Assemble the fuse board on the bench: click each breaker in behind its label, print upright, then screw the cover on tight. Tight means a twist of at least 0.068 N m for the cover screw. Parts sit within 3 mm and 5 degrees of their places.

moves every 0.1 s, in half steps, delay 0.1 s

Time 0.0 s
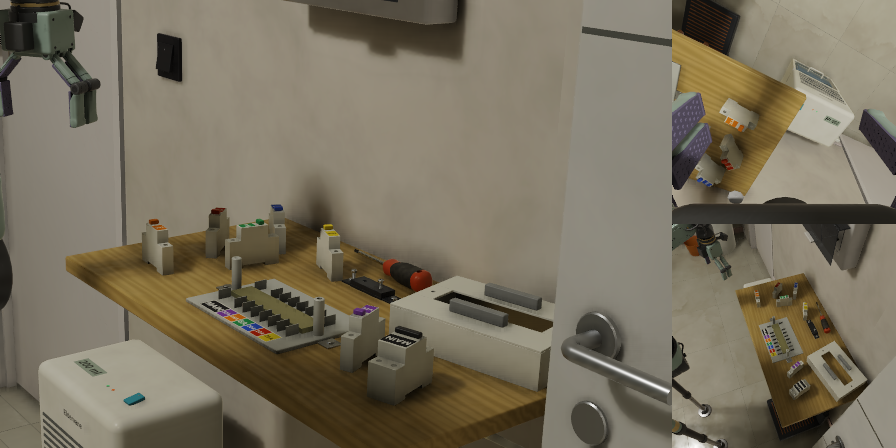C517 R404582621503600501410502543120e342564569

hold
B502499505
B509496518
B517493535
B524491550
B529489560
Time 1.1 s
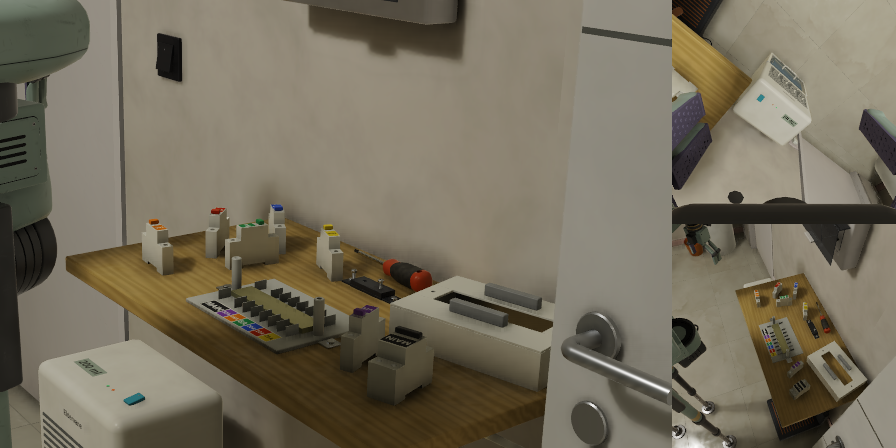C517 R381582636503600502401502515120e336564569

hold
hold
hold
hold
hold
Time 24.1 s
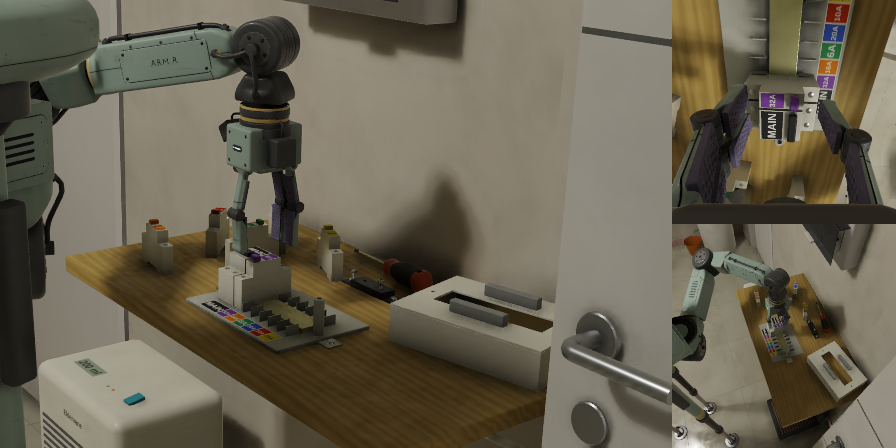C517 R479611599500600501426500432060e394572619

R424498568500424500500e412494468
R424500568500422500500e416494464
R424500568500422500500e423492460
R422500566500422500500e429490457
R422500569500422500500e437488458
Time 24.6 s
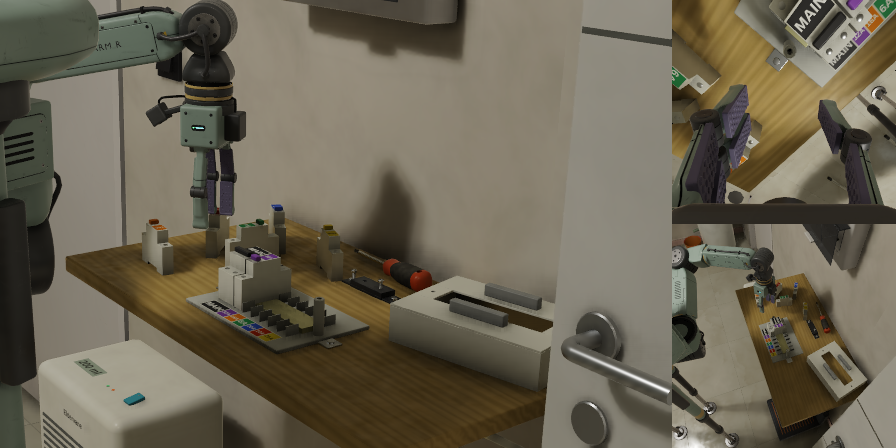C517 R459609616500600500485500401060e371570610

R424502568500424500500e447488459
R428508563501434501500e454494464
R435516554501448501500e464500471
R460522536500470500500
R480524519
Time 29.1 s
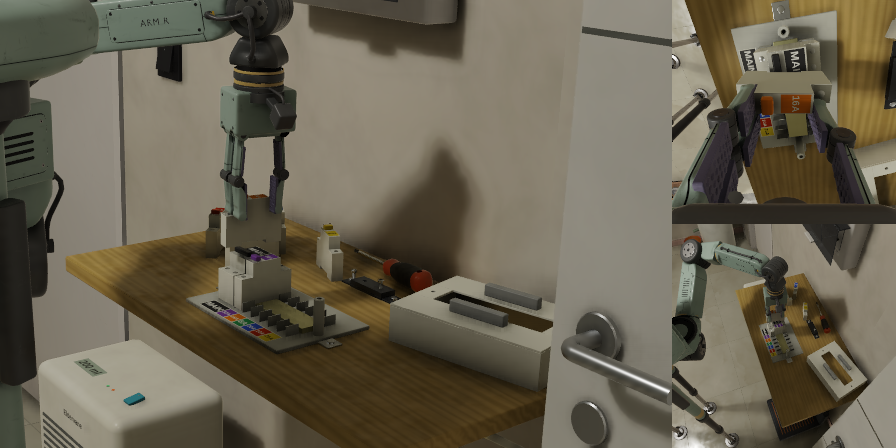C517 R480601596499600501585501553043e391559613

R538552467
R509570495
R496562507499498499500
R496542507
R499518501
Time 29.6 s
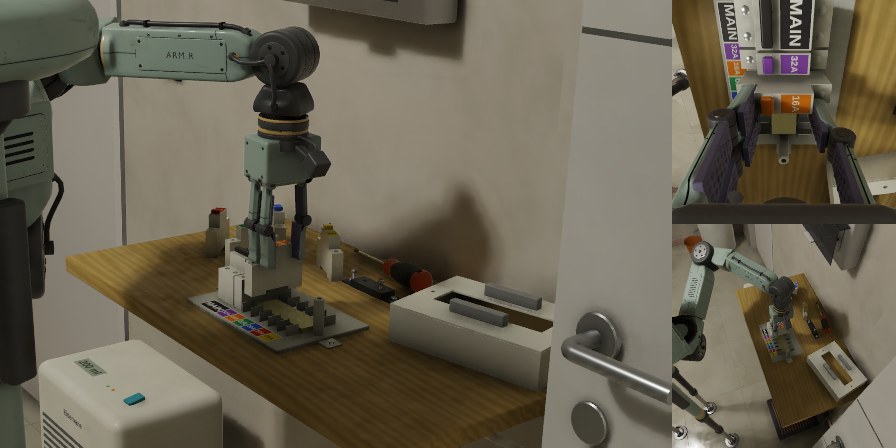C517 R486615591499600500579501562043e400562616

hold
hold
hold
R497502503500502500500
R496506504
R496512504
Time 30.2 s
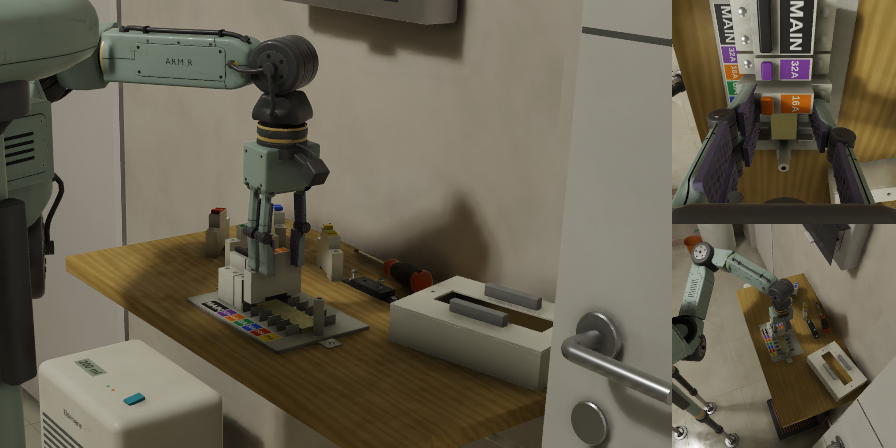C517 R486617591499600500579500561043e400563616

R499514501
R500514500
R500518500
hold
hold
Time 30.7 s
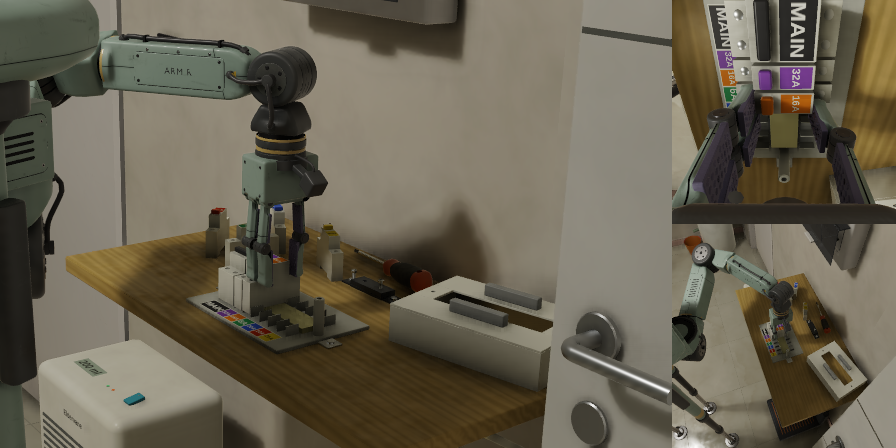C517 R485621592499600500579501561043e399565617

R500510500
R499518501
R499526501
R499532501499500499500
hold
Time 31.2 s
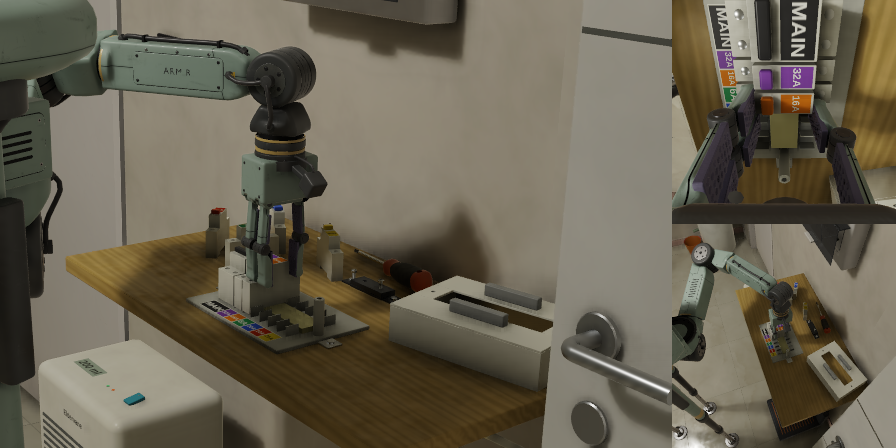C517 R485621591500600501579500561043e399565617

hold
R499520501
R499512501e493500498
R499504501
R499496501
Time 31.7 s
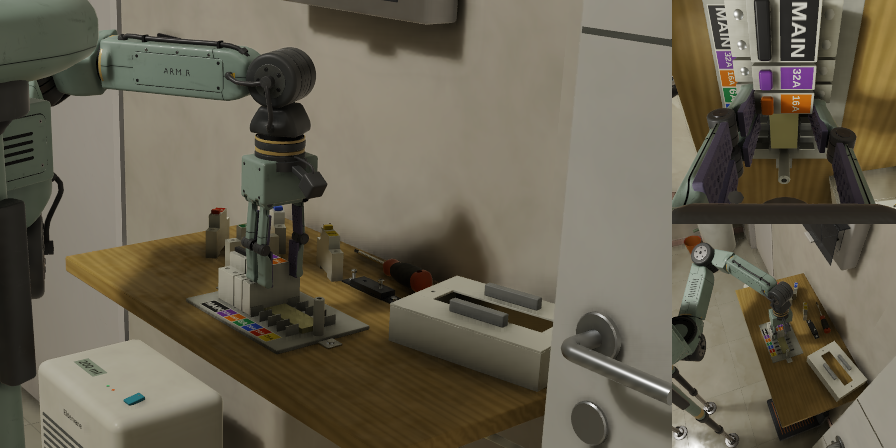C517 R485621592500600501579500561043e399564617

hold
R500494500
hold
hold
R499496501497500500510
R499498501497500500509
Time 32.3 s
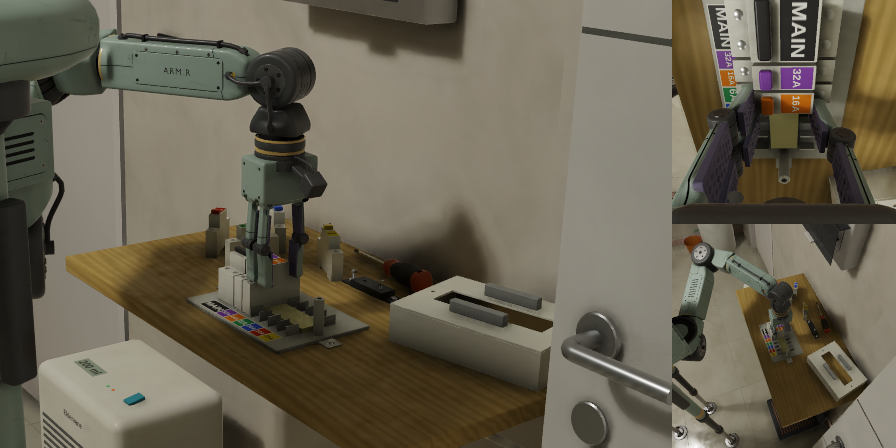C517 R485621592500600501579500561043e399564617

hold
R501502499500500500500
hold
R500500500
hold
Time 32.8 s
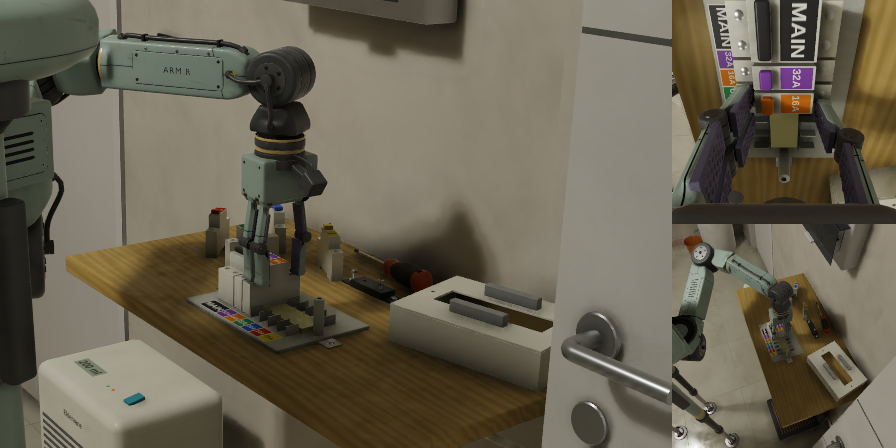C517 R485621592500600500579500561052e399564617

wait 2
R500480500500500500508
R498458504
R492448527500502500500
R488450553500504500500
R480468583500506500500
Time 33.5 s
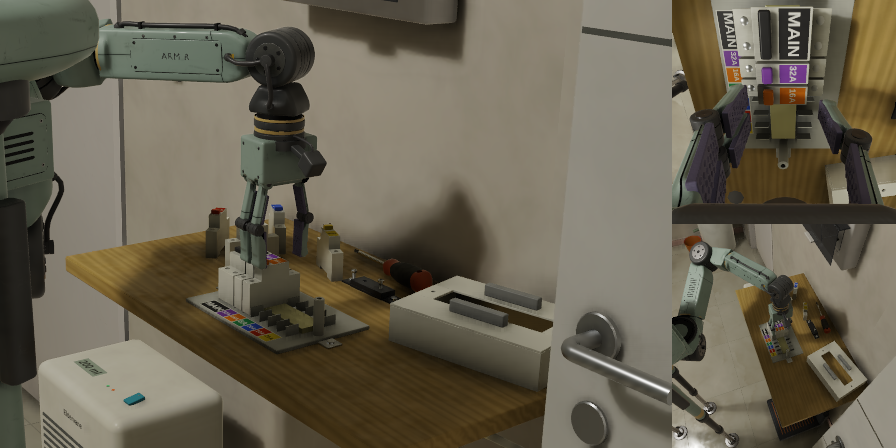C517 R485614594500600500579500561060e397562616

R475490601500510500500
R472500610500510500500e472522502
R474502608501510501500
R472500610503510500500
R475502607503510500500
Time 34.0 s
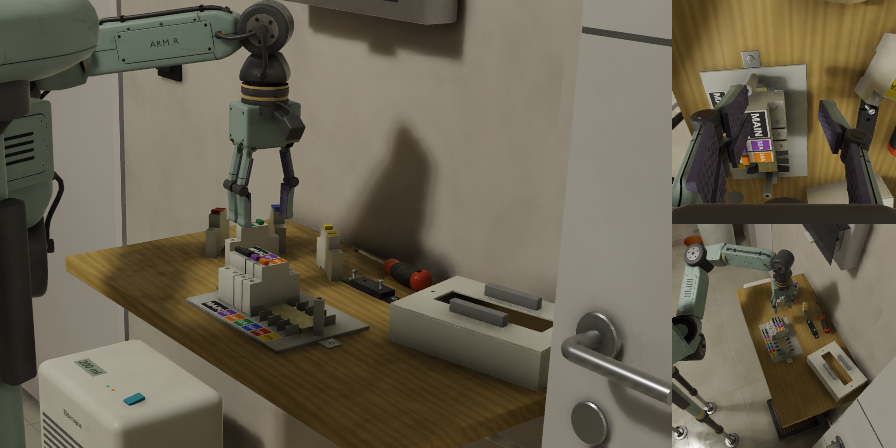C517 R478609620500600499584501555060e390567616

R477508603501510501500
R478516587501508501500e498514504
R486524561
R492526532
R498518513
